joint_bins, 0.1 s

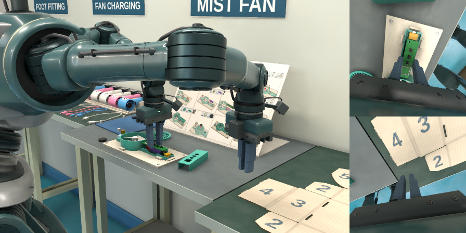R joints 106 64 -118 104 -86 76 -144, 439 -339 98, 0 0 -100, 3 -100 0, 10. L joints 94 21 -112 106 -92 69 10, 392 45 45, 0 0 -100, -97 -26 0, 25. Torso joints 370. Base. Camera -109 -980 452, 47 84 -27, 87 -49 0

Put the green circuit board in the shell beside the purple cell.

128 128 128 128 128 128 128 24 127 128 128 128 127 128 128 43 128 128 128 128
